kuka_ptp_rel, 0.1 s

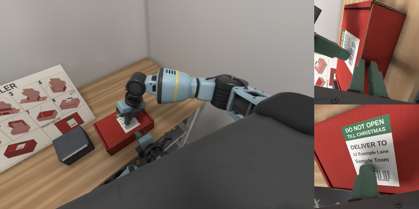R joints 79 26 -75 89 79 -73 46, 483 -40 88, -7 38 -92, 17 -91 -38, 0. L joints 40 -3 -77 93 -43 -95 -9, 411 -64 69, 87 16 -46, -45 -9 -89, 9. Torso joints 464. Base. Head -25 52. Camera 145 -32 614, 56 -26 -79, -42 -91 0

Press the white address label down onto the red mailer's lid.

R: PTP_REL {A1 -0.50, A2 0.91, A3 -0.07, A4 2.04, A5 -0.54, A6 0.07, A7 1.13}
R: GRIP(0.1)
L: GRIP(9.3)
